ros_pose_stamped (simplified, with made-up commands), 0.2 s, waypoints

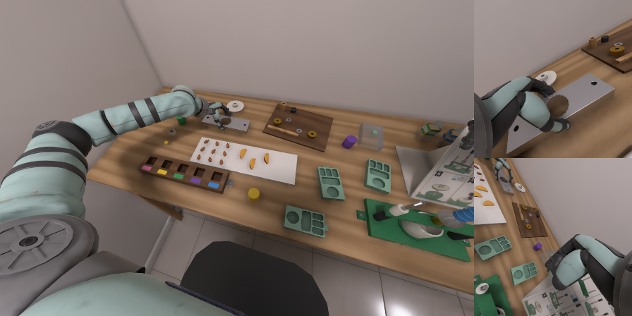R 442 -297 232, -2 -1 -100, 92 39 -2, 0, tips 18 37 68, 14 41 104, 5 37 62. L 601 231 18, 0 -39 -92, -100 3 -2, 52, tips 13 -8 105, 20 -72 105, 5 -72 105. Base. Head 17 46. Camera 172 24 469, 51 21 -84, 29 -96 -6
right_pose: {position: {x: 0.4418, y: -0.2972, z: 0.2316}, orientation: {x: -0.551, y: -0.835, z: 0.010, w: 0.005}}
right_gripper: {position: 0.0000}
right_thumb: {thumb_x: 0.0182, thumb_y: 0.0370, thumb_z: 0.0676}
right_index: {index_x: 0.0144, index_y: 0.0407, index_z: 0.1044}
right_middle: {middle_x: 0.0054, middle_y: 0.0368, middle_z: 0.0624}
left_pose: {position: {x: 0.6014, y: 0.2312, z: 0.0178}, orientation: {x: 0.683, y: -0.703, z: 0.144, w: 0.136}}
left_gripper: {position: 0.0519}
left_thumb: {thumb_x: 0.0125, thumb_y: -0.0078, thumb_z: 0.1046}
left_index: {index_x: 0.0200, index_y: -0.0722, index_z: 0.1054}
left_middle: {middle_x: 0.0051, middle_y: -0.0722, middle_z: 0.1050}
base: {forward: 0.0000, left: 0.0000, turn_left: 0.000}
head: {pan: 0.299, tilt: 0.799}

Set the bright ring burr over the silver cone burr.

right_pose: {position: {x: 0.4419, y: -0.2971, z: 0.2317}, orientation: {x: -0.551, y: -0.835, z: 0.010, w: 0.005}}
right_thumb: {thumb_x: 0.0185, thumb_y: 0.0376, thumb_z: 0.0678}
right_index: {index_x: 0.0139, index_y: 0.0412, index_z: 0.1045}
right_middle: {middle_x: 0.0052, middle_y: 0.0365, middle_z: 0.0620}
left_pose: {position: {x: 0.6018, y: 0.2316, z: 0.0393}, orientation: {x: 0.683, y: -0.703, z: 0.145, w: 0.136}}
left_gripper: {position: 0.0374}
left_thumb: {thumb_x: 0.0149, thumb_y: -0.0406, thumb_z: 0.0967}
left_index: {index_x: 0.0189, index_y: -0.0544, index_z: 0.1034}
left_middle: {middle_x: 0.0046, middle_y: -0.0544, middle_z: 0.1010}
base: {forward: 0.0000, left: 0.0002, turn_left: 0.000}
